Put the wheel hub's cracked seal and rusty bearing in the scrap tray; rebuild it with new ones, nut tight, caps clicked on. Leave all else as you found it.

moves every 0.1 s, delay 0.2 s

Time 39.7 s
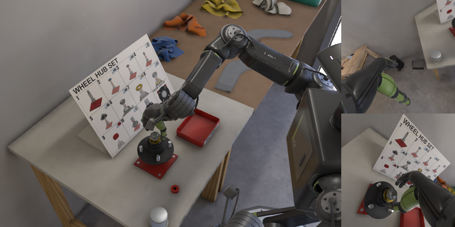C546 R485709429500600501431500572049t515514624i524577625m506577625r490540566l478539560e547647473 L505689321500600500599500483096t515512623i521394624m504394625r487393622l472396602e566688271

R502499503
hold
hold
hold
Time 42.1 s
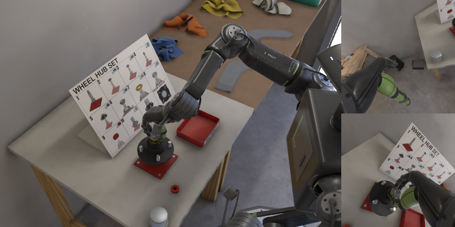C546 R485709429500600500422500562028t515524625i524567626m506566626r490540566l478539560e548647477 L505689321500600500599500483096t515512623i521394624m504394625r487393622l472396602e566688271

Rt500507499i500498499m500498499
Rt502516496i499494498m500496497r500501498l501501498
Rt502518496i499492498m499495497r500500497
R501499500500498500500t502515496l501501497
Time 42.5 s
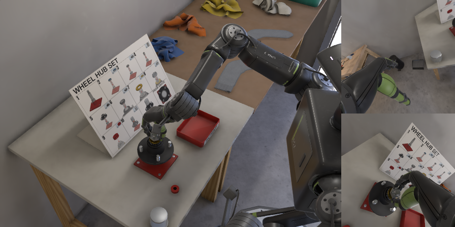C546 R485709430500600500422500563026t515525624i524567625m506565625r490540565l479539559e548647477 L505689321500600500599500483096t515512623i521394624m504394625r487393622l472396602e566688271

R501499501500487500500i499491498m500493498r500500497
R500499501499474500500r500500497l500500498
R500499501499468500500r500500497l500500498
R501498501500470500500
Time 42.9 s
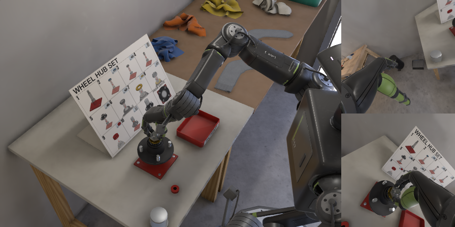C546 R485709430500600500411500546024t515526624i524566625m506564625r491540561l479540556e550647482 L505689321500600500599500483096t515512623i521394624m504394625r487393622l472396602e566688271

R501496500500482500500t502517496r500500497l500501498
R501495500t501515497l500501498
R501496500499499500500r500501498l500501498
Rt502516496l500501498
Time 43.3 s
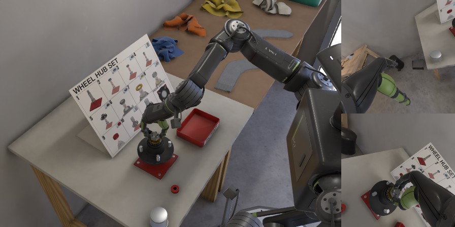C546 R485708430500600501402500519024t515526624i524566625m506564625r491540558l479541553e553649488 L505689321500600500599500483096t515512623i521394624m504394625r487393622l472396602e566688271

Rt503518495i498491498m499492497r499501499
Rt503520494i498490497m499491496r499501499
R501497500t503521493i498489497l500500499
R502491500t502514496i499492498m500494498r500501499
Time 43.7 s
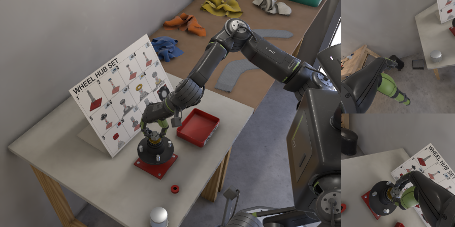C546 R485708430500600500402500519024t515526624i524566625m506564625r490541557l478542552e553649489 L505689321500600500599500483096t515512623i521394624m504394625r487393622l472396602e566688271

R502483500t502516495i499491497m500493497r500502499
R501475501t502518495i499489497e505487498
R502472501t501516495i498490497
R508480500500503501500t501514497i498492498m500495498
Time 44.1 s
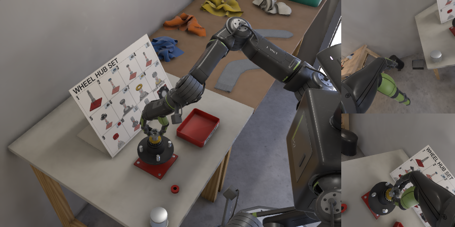C546 R485701429500600500402500519023t516527624i524566625m506563625r490543556l478542551e554646488 L505689321500600500599500483096t515512623i521394624m504394625r487393622l472396602e566688271

R515494499501506500500
R522513498500510500500
R527528497500513500500
R530536497500514500500
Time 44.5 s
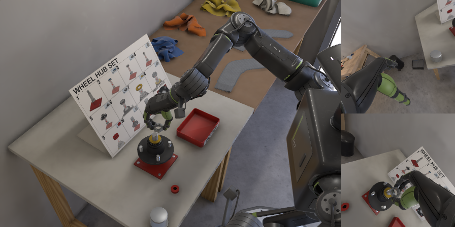C546 R490699428500600500404500527024t516526624i523566625m506563625r490543556l478542551e556643487 L505689321500600500599500483096t515512623i521394624m504394625r487393622l472396602e566688271

R531538496500514501500
R531538497500514500500
R531537496500514500500
R530538496500514500500
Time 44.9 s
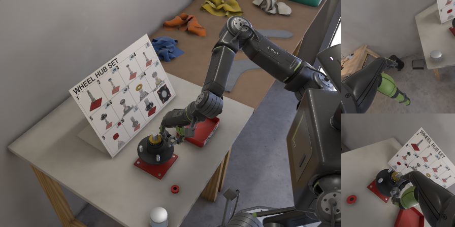C546 R503716426500600500412500547023t516527624i523566625m506563625r490543556l478542551e552646485 L505689321500600500599500483096t515512623i521394624m504394625r487393622l472396602e566688271

R529538496500513500500
R524535497500511500500
R518532498500508500500t500514496i499491497
R510525499500504500500
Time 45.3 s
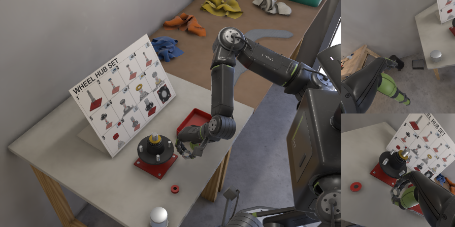C546 R515732424500600500422500563023t516527624i523567625m506563625r490543556l478542551e546654478 L505689321500600500599500483096t515512623i521394624m504394625r487393622l472396602e566688271

R504519501
R501513501
R501510501e498503496
hold
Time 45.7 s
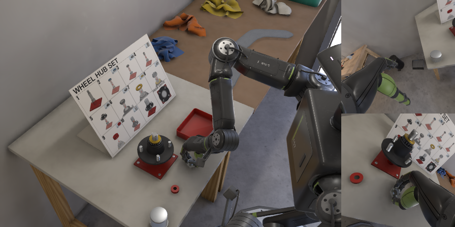C546 R518742424500600500425500566023t515527624i523566625m506563625r490543556l478542551e544660476 L505689321500600500599500483096t515512623i521394624m504394625r487393622l472396602e566688271

R501501500
Rt502516496i499490498
R501501501t503518495i499489497m500494498
Rt504524492i498485496m500490496
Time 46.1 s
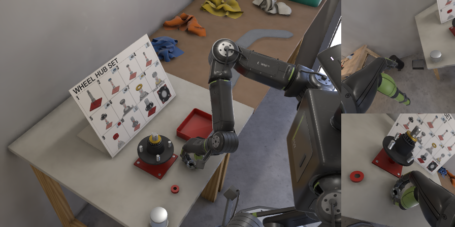C546 R518743424500600500424500565023t514527624i524566625m506563625r490543556l478542551e543660475 L505689321500600500599500483096t515512623i521394624m504394625r487393622l472396602e566688271

R501500501t506538483i497478492m500483492r500500501l500500501
R501499501t505535485i497481493m500485493
Rt501512497i499494498m500495498r500500499l501500500
Rt500498500i499502500m499502500r500500499l500500499
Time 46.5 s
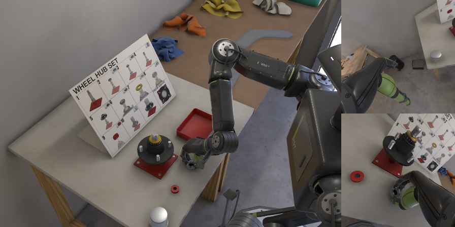C546 R518743424500600500424500565021t514528624i524566625m507562625r490543557l478542552e543660475 L505689321500600500599500483096t515512623i521394624m504394625r487393622l472396602e566688271

Rt500496500i500504500m499504500
Rt500494500i500505500m499505500
Rt500488500i500511500m500514500r500500503l501499504
Rt501490500i500508500m501511500r500499504l501499503
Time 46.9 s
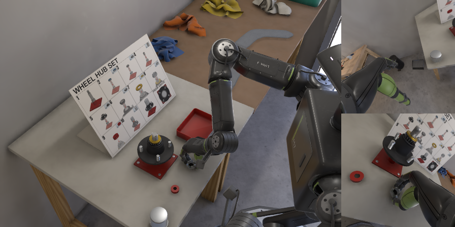C546 R518743424500600500424500565029t514524624i524570625m505566625r490543556l478542551e543659475 L505689321500600500599500483096t515512623i521394624m504394625r487393622l472396602e566688271

Rt501494500m501507500r500498507l501498506
Rt501499500r500499504l500500503
Rr500501504l500500503
R501497501r500500502l500500502
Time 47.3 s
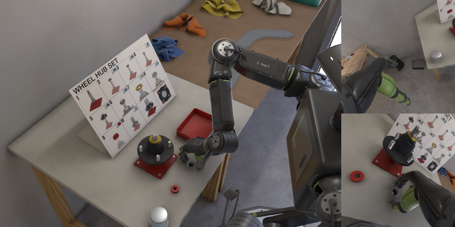C546 R518743424500600500424500565047t515515624i524578625m506577625r490541562l478540556e543659475 L505689321500600500599500483096t515512623i521394624m504394625r487393622l472396602e566688271

R501488501r500500502
R501477501
R501466501r500499501l500500501
R501460501r500499501
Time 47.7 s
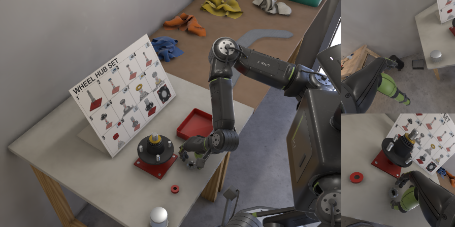C546 R518738424500600500424500565047t515516624i524578625m506577625r490541565l478540558e544656476 L505689321500600500599500483096t515512623i521394624m504394625r487393622l472396602e566688271

R502457501r500499501
R501458501t500494500i499506500m500507500l501499501
R492461502500498500500t500488500i499513500m500513500
R483465504500496500500
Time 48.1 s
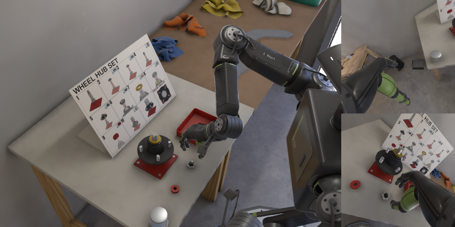C546 R518720424500600500424500565049t515515624i524579625m506578625r490540566l478540559e549646479 L505689321500600500599500483096t515512623i521394624m504394625r487393622l472396602e566688271

R473470505500494499500
R467474506500493499500
R464476507500492500500
R463476507500491501500
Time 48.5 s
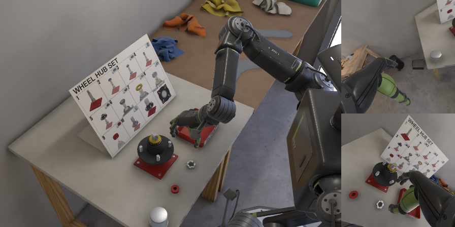C546 R506707426501600500419501559071t515504624i523590625m506590625r490540566l479539560e553642482 L505689321500600500599500483096t515512623i521394624m504394625r487393622l472396602e566688271

R463478507499491501500
R465482507499491501500
R473493505500493500500
R482505503500496500500
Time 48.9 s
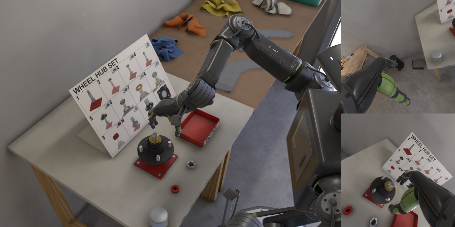C546 R490698429500600500412500548071t515504624i523591625m506590625r490540566l479539560e553643483 L505689321500600500599500483096t515512623i521394624m504394625r487393622l472396602e566688271

R491521502500498501500
R498534502e494513501
R502540501
R502538501
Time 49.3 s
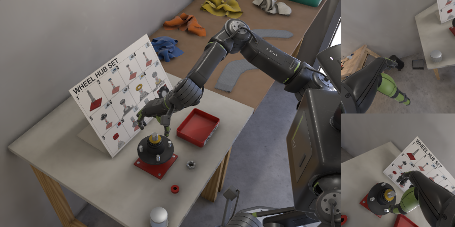C546 R484706430500600500410500544071t515504624i523591625m506590625r490540566l479539560e551647483 L505689321500600500599500483096t515512623i521394624m504394625r487393622l472396602e566688271

R501529501
R501519500
R501509500
hold
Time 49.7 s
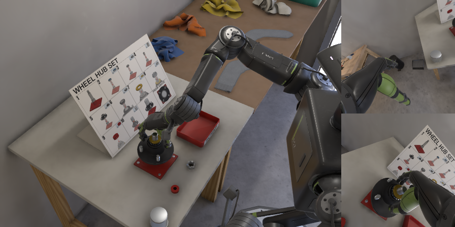C546 R485719430500600500410500544071t515504624i523591625m506590625r490540566l479539560e548653483 L505689321500600500599500483096t515512623i521394624m504394625r487393622l472396602e566688271

hold
R502499501t500508500i500495500m500495500
hold
R501499501i500495500m500495500
Rt500505500i500495500m500495500
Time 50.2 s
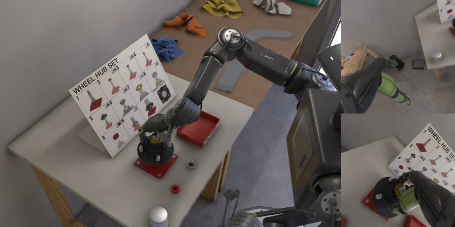C546 R485720430500600500410500544062t515509624i523587625m506586625r490540566l479539560e548654483 L505689321500600500599500483096t515512623i521394624m504394625r487393622l472396602e566688271

Rt500504500i500495500m500495500
Rt500499500i500495500m500495500
Ri500495500m500495500
Ri501500500m500496500
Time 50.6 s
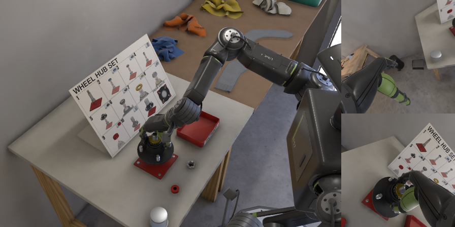C546 R485720430500600500410500544054t515512624i523582625m506581625r490540566l479539560e548654482 L505689321500600500599500483096t515512623i521394624m504394625r487393622l472396602e566688271

Rt501510500i500496500
Rt502530495i499487498m500488497r500501498l500500498
Rt504546486i498477495m499479493r500500497
Rt505549482i498475494m499476491l501500497
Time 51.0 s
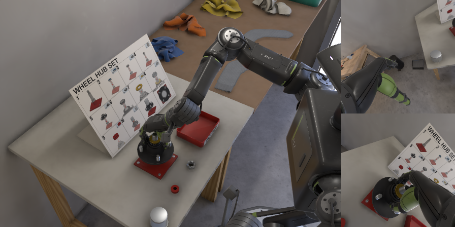C546 R485720430500600500410500544051t515513624i524580625m506579625r490540565l479539559e548654483 L505689321500600500599500483096t515512623i521394624m504394625r487393622l472396602e566688271

Rt505550481i498472493m499474491r500500497
Rr500500497l501501497
Rr500500497
Rr500500497l500500498
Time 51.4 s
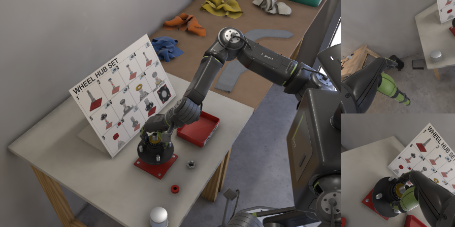C546 R485720430500600500410500544049t515515624i524579625m506578625r490540562l479539556e548654483 L505689321500600500599500483096t515512623i521394624m504394625r487393622l472396602e566688271

Rr500500497l500500498
hold
R501495501
R501491501r499501498l500501498
R501483501
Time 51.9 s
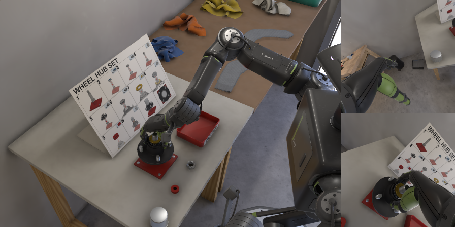C546 R485720430500600500410500544049t515514624i525579625m506578625r491540558l479540553e548654483 L505689321500600500599500483096t515512623i521394624m504394625r487393622l472396602e566688271

R501473500
R501464500r500502499l500501499
R502456501
R502456501
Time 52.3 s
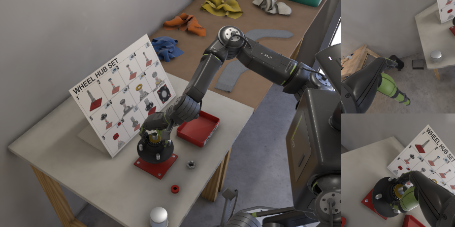C546 R485715430501600500410500544049t515514625i525579625m506577625r490541556l479541551e549650483 L505689321500600500599500483096t515512623i521394624m504394625r487393622l472396602e567688271

R501459501
R501462500
R501462500
R502462500
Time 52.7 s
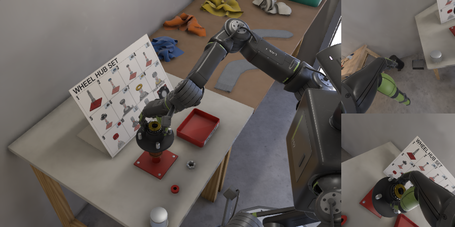C546 R485699430500600500410500544049t515514625i525579625m506577625r490542556l478541551e552643482 L505689321500600500599500483096t515512623i521394624m504394625r487393622l472396602e567688271

R502464500
R500472495
R497484489
R492499479
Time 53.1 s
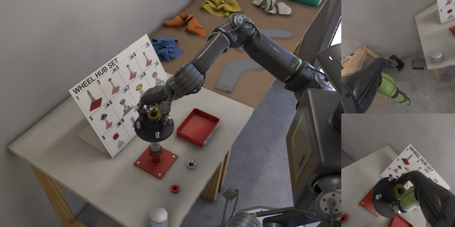C546 R484685429500600500410500544049t515514625i525579625m506577625r490542556l478541551e554638480 L505689321500600500599500483096t515512623i521394624m504394625r487393622l472396602e567688271

R488511472
R487520468
R487522467
R487522468
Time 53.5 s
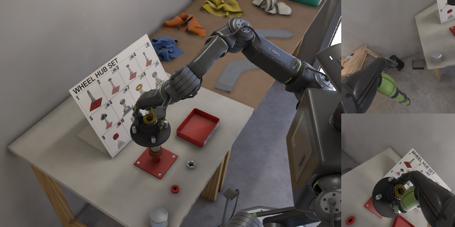C546 R480689419500600500410500544049t514514625i525579625m506577625r490542556l478541551e548641469 L505689321500600500599500483096t515512623i521394624m504394625r487393622l472396602e567688271

R487521468
R488521470e488524466
R489521473e488532470
R492522480e490534477
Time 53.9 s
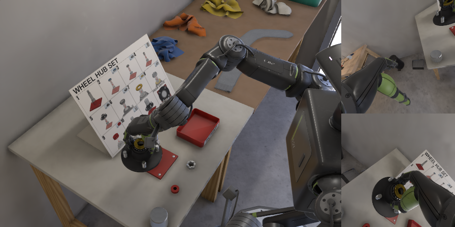C546 R473701404500600500410500544049t514514625i525579625m506577625r490542556l478541551e542650454 L505689321500600500599500483096t515512623i521394624m504394625r487393622l472396602e566688271

R495523487e493533485
R498523494e494532491
R501524499
R502525501e498523500
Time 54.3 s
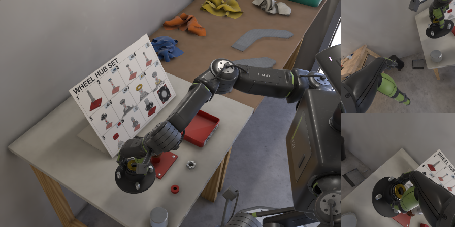C546 R469714396500600501410500544049t514514625i525579625m506577625r490542556l478541551e538665448 L505689321500600500599500483096t515512623i521394624m504394625r487393622l472396602e566688271

R502524501t507550480i496473493m500475491e498527499
R502521500499500500500e499522498
R502517500e500513497
R501510501e500507497
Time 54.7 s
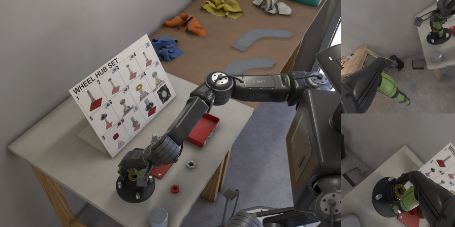C546 R469727396500600500410500544049t515514625i524579625m506577625r490542556l478541551e538676448 L505689321500600500599500483096t515512623i521394624m504394625r487393622l472396602e566688271

R502505501e500504498
R502499501e500500498
Re500500497
Rt503550480
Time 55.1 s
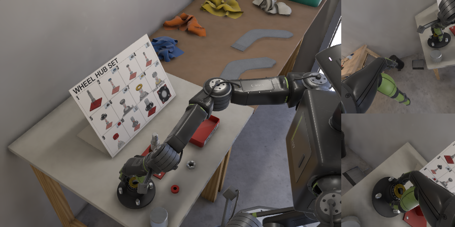C546 R469733396500600500410500544049t517514625i523579625m506577625r490542556l478541551e538678448 L505689321500600500599500483096t515512623i521394624m504394625r487393622l472396602e566688271

hold
R502501500t502539488i498479496m500481494
Rt500514498i499493499m500493498
Rt501499500i500501500m500501500
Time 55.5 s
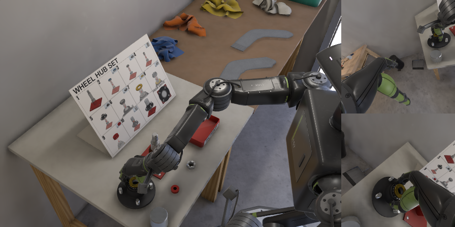C546 R469733396500600500410500544049t516514625i523579625m506577625r490542556l478541551e538679448 L505689321500600500599500483096t515512623i521394624m504394625r487393622l472396602e566688271

Rt501497500i500503500m500503500
Rt501495500i500504500m500504500
Rt500484499i500515500m500515500r500500503l500499504
Rt499488499m500515500r500499504l500499503
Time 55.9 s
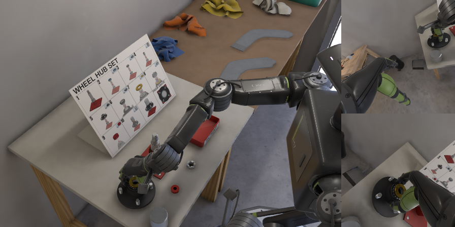C546 R469733396500600500410500544055t517511625i523582625m506580625r490542556l478541551e538679448 L505689321500600500599500483096t515512623i521394624m504394625r487393622l472396602e566688271

R501499502t498495500i500506500m500507500r500498507l501498506
R501497502t499502500i500496500m500499500r500499504l500500503
R501488501i500495500m500496500r500500504l500500503
R502477502t500502500r500500502l500500502
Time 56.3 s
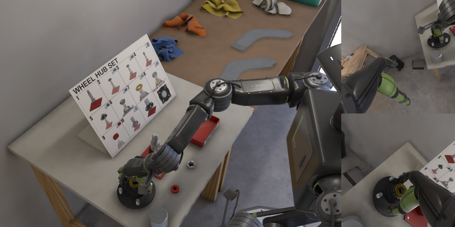C546 R469734396500600500410500544079t516500624i523594626m506593625r490541562l479540556e538679448 L505689321500600500599500483096t515512623i521394624m504394625r487393622l472396602e566688271

R506469510498500501500r500500502
R509466520496500503500r500500502
R513468530494500503500r500500502l500500501
R517472536492500503500r500499501
